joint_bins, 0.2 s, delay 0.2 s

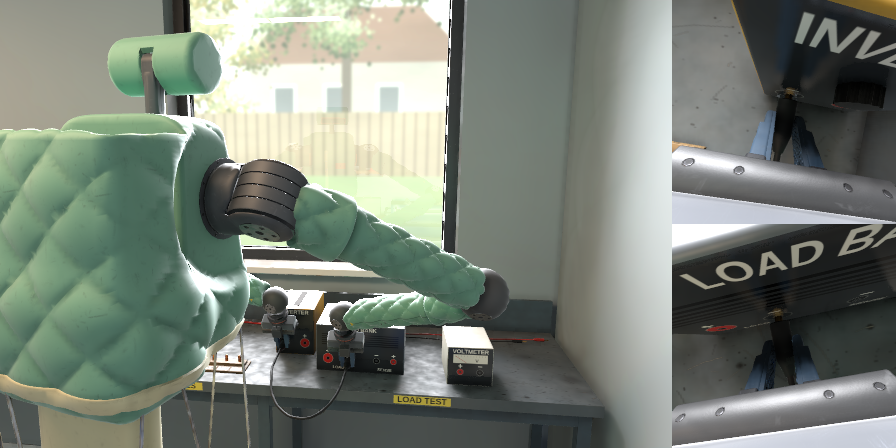R joints 57 44 -94 106 -147 58 -116, 716 -146 52, 43 11 -90, 27 -96 1, 21. L joints 67 34 -105 99 -144 69 -81, 765 120 54, 43 12 -89, 26 -96 -1, 21. Torso joints 898. Base. Camera -759 -744 762, 91 39 -16, 40 -92 0

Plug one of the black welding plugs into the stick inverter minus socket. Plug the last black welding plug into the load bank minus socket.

128 127 129 126 127 127 129 0 128 127 128 126 126 127 128 0 128 128 128 128
